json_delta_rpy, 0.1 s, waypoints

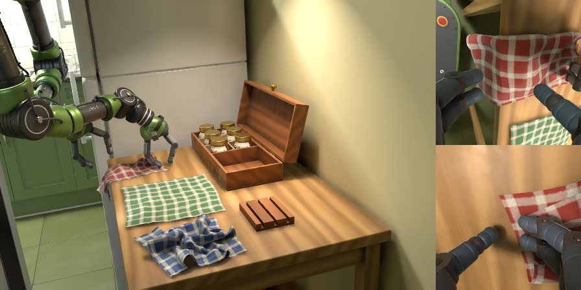R 439 102 21, 17 1 -99, -98 -8 -17, 22, tips 0 -20 145, 12 19 147, -12 19 147. L 239 90 66, 42 5 -90, 90 11 43, 55, tips 0 37 145, 12 -35 146, -12 -35 146. Base. Camera 423 -1239 522, 14 93 -33, 98 -17 -7

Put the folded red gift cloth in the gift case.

{"right": {"position": {"x": 14.6, "y": -1.2, "z": -0.7}, "thumb": {"thumb_x": 0.0, "thumb_y": -0.4, "thumb_z": 0.7}, "index": {"index_x": 0.0, "index_y": 0.5, "index_z": 0.3}, "middle": {"middle_x": 0.0, "middle_y": -0.2, "middle_z": 0.2}}, "left": {"position": {"x": 0.1, "y": -0.3, "z": 0.3}, "rotation": {"roll": -0.1, "pitch": 0.8, "yaw": 0.0}, "thumb": {"thumb_x": 0.0, "thumb_y": 0.3, "thumb_z": 0.0}, "index": {"index_x": 0.0, "index_y": -0.4, "index_z": 0.0}, "middle": {"middle_x": 0.0, "middle_y": -0.4, "middle_z": 0.0}}, "base": {"forward": -0.1, "left": 0.3, "turn_left": 0.0}}
